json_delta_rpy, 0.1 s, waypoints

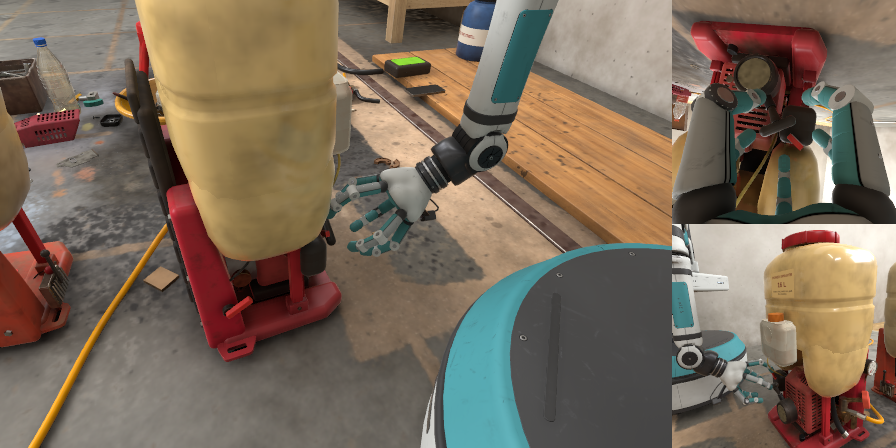R 515 -190 165, 65 47 -60, -11 84 54, 89, tips 0 -47 147, 45 -15 147, 28 38 147, -37 52 147, -45 -14 147. Camera 317 322 621, 32 -71 -63, -90 -43 3

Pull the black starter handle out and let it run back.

{"arm": {"position": {"x": 8.0, "y": 0.8, "z": -3.2}, "rotation": {"roll": 4.1, "pitch": -2.4, "yaw": 1.7}, "grip": 0.47, "thumb": {"thumb_x": 0.0, "thumb_y": 4.0, "thumb_z": -1.0}, "index": {"index_x": -5.5, "index_y": 1.5, "index_z": -1.0}, "middle": {"middle_x": -3.5, "middle_y": -4.5, "middle_z": -1.0}, "ring": {"ring_x": 4.0, "ring_y": -5.6, "ring_z": -0.5}, "little": {"little_x": 5.0, "little_y": 1.5, "little_z": -1.0}}}
